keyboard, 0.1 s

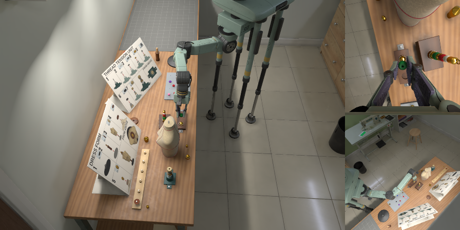R 24 1251 1117, -4 99 -15, -97 0 24, 20. Base. Camera 1360, -2 75 66, 100 2 0

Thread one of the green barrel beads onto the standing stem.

> f12 x5
